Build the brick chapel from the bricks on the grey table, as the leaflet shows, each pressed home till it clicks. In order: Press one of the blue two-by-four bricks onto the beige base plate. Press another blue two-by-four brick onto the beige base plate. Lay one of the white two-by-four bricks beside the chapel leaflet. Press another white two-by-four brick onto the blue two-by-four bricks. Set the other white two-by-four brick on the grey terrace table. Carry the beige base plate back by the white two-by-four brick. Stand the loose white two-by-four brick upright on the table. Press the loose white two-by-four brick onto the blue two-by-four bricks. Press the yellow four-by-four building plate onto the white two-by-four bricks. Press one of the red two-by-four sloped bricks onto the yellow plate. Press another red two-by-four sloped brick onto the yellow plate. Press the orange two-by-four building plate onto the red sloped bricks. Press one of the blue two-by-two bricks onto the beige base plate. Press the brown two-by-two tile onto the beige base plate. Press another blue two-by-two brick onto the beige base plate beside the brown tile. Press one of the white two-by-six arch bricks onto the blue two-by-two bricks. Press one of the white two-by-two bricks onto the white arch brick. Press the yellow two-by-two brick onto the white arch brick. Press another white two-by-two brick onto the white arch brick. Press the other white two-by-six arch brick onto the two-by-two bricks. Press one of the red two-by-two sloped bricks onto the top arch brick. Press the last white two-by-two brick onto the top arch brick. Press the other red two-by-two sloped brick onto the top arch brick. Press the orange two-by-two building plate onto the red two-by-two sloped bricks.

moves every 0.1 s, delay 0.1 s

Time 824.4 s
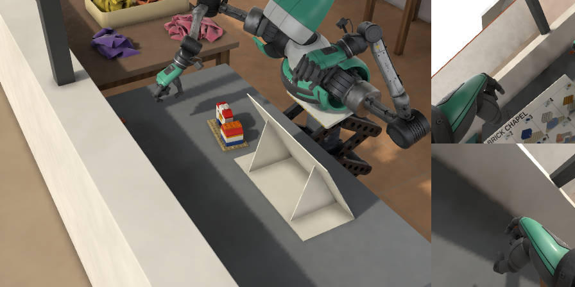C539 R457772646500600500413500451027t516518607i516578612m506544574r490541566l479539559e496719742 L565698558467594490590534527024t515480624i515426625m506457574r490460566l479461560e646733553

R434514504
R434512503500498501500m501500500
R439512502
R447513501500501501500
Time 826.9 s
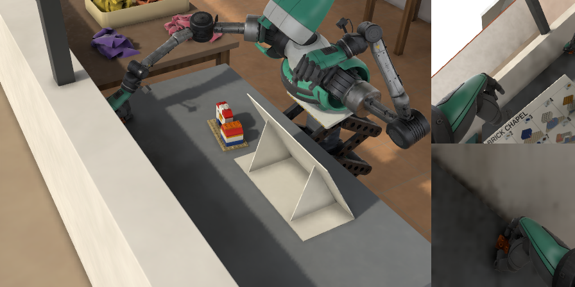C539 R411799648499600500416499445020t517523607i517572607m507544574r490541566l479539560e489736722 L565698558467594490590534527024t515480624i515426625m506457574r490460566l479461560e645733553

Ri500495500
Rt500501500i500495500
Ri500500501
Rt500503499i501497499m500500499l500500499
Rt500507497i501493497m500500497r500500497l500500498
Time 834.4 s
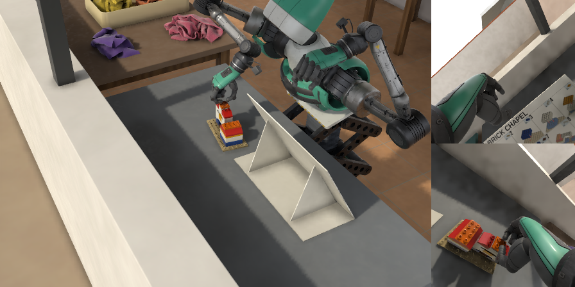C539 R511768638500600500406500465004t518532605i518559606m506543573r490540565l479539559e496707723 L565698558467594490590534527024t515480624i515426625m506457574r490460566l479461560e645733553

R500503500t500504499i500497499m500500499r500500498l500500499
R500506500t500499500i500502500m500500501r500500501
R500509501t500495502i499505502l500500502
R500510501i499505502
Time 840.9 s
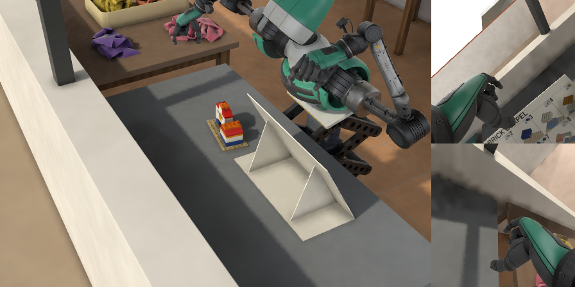C539 R475740703500600500400500493050t515502624i515592625m506543574r491540566l479539560e522730778 L565698558467594490590534527050t515498624i515408625m506456574r490460566l479461560e646733553

hold
hold
hold
hold
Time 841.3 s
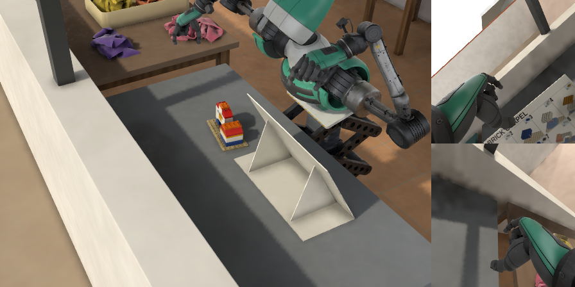C539 R475740703500600500400500493050t515502624i515592625m506543574r491540566l479539560e522730778 L565698558467594490590534527050t515498624i515408625m506456574r490460566l479461560e646733553

hold
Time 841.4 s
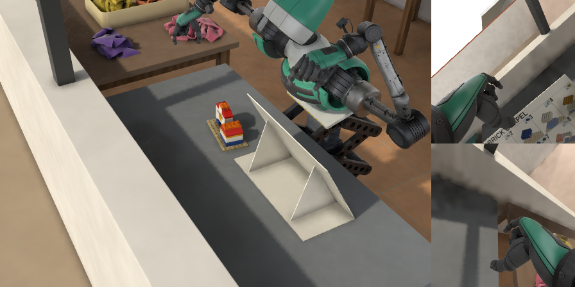C539 R475740703500600500400500493050t515502624i515592625m506543574r491540566l479539560e522730778 L565698558467594490590534527050t515498624i515408625m506456574r490460566l479461560e646733553

R500501500
done
